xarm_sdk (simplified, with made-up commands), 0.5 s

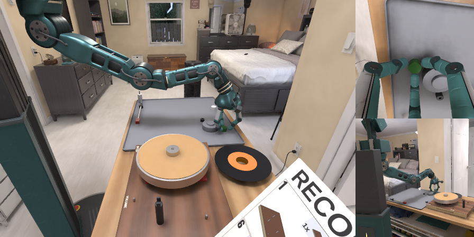R 616 -338 26, 0 0 -100, -65 76 0, 30, tips 0 -23 152, 20 12 152, -20 11 152. Base. Camera 115 -830 423, 43 77 -47, 87 -49 -1
arm.set_servo_cartesian([616.4, -337.7, 26.0, 180.0, 0.1, -139.3])
arm.set_gripper_position(170)
arm.move_thumb(0.0, -23.3, 151.7)
arm.move_index(20.2, 11.6, 151.6)
arm.move_middle(-19.7, 11.3, 151.8)
base.move(0.0, 0.0, 0.0)

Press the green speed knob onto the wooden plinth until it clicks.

arm.set_servo_cartesian([617.3, -337.3, 23.9, 180.1, 0.1, -139.3])
arm.set_gripper_position(131)
arm.move_thumb(0.0, -18.8, 152.7)
arm.move_index(17.4, 9.4, 152.5)
arm.move_middle(-16.2, 9.3, 152.7)
base.move(-0.1, 0.0, 0.0)
